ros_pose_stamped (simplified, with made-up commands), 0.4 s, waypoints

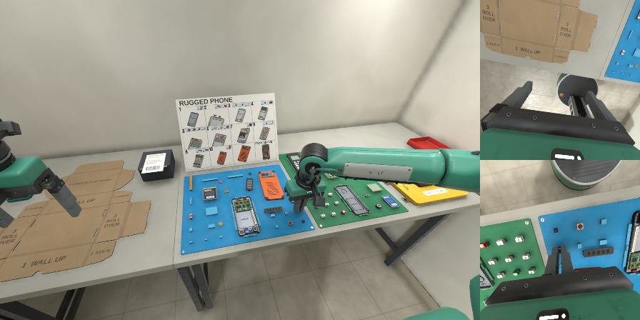R 492 -288 24, 0 1 -100, -1 100 1, 6. L 432 323 236, 0 0 -100, 0 -100 0, 110. Base. Camera 139 -17 550, 77 -15 -62, -19 -98 0
right_pose: {position: {x: 0.4915, y: -0.2884, z: 0.0236}, orientation: {x: 0.004, y: -1.000, z: -0.003, w: 0.002}}
right_gripper: {position: 0.0060}
left_pose: {position: {x: 0.4318, y: 0.3228, z: 0.2363}, orientation: {x: -1.000, y: 0.000, z: 0.001, w: 0.000}}
left_gripper: {position: 0.1100}
base: {forward: 0.0000, left: 0.0000, turn_left: 0.000}

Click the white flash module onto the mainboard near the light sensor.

right_pose: {position: {x: 0.5081, y: -0.2528, z: 0.0323}, orientation: {x: 0.004, y: -1.000, z: -0.002, w: 0.002}}
right_gripper: {position: 0.0063}
left_pose: {position: {x: 0.4320, y: 0.3229, z: 0.2362}, orientation: {x: -1.000, y: 0.000, z: 0.001, w: 0.000}}
base: {forward: 0.0000, left: -0.0001, turn_left: 0.000}
